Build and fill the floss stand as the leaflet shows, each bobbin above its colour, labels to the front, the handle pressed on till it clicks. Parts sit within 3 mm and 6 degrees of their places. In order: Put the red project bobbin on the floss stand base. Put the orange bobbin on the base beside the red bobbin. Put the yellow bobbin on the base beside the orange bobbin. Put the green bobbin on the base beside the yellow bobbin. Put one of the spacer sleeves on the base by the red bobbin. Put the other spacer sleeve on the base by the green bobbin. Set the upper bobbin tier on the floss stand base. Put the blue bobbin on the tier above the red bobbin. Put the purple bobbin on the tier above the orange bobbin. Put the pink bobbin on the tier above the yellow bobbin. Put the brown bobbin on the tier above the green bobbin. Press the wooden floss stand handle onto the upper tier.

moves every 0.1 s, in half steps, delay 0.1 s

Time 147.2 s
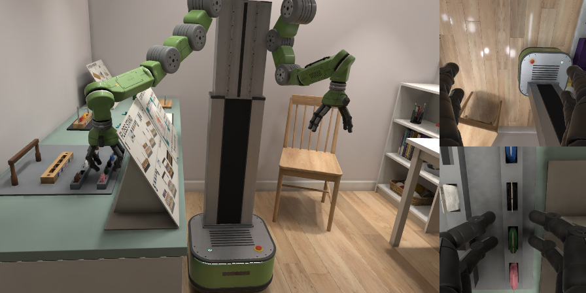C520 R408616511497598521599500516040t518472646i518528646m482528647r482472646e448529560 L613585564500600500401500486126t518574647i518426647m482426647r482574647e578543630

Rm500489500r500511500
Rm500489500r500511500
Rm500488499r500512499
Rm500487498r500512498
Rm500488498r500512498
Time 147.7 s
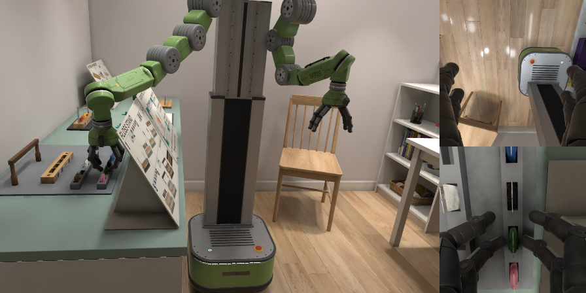C520 R408616511497598520599500516040t518472646i518528646m482513646r482487646e448529560 L613585564500600500401500486126t518574647i518426647m482426647r482574647e578543630

Rm500489497r500511497
Rm500486496r500513496
Rr500514496
hold
hold
hold
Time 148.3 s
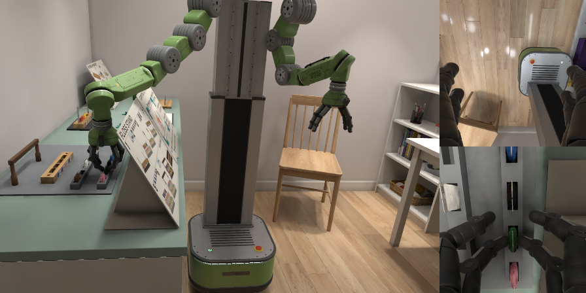C520 R408615511497598520599500516040t518472646i518528646m482512647r482488647e448529560 L613585564500600500401500486126t518574647i518426647m482426647r482574647e578543630

R501490503
R501480503
R501468503
R503458504
R503456504
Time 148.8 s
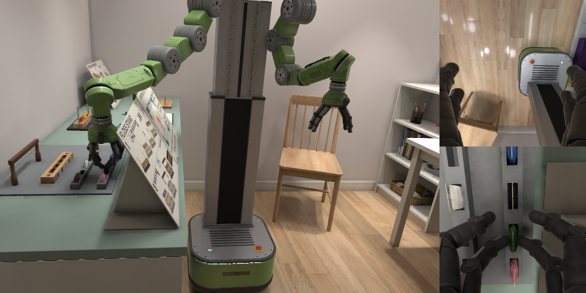C520 R408611511496598520599500516040t518472646i518528646m482512648r482488648e450529562 L613585563500600500401500486126t518574647i518426647m482426647r482574647e578543630

R501460503e502488501
R502474501e499486497 Le500500500
hold
hold
hold
